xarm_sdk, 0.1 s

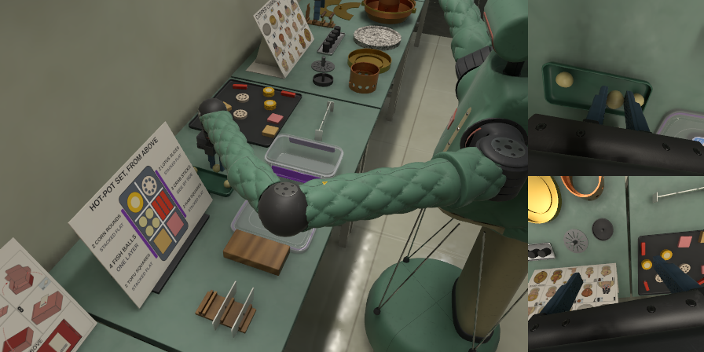R 653 -542 1158, 0 0 -100, 0 100 0, 110. L 853 133 884, 0 0 -100, -99 15 0, 26. Base. Camera 408 1195 1863, 19 -72 -67, -97 -26 0
right.set_servo_cartesian([653.3, -542.2, 1157.8, 179.9, -0.1, -180.0])
right.set_gripper_position(850)
left.set_servo_cartesian([853.0, 133.0, 883.8, -179.9, -0.1, -98.7])
left.set_gripper_position(200)
base.move(0.0, 0.0, 0.0)

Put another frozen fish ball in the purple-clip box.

right.set_servo_cartesian([652.8, -542.4, 1158.1, 180.0, 0.0, -180.0])
left.set_servo_cartesian([820.2, 122.9, 913.2, -180.1, -0.1, -102.7])
left.set_gripper_position(178)
base.move(0.1, -0.1, 0.0)
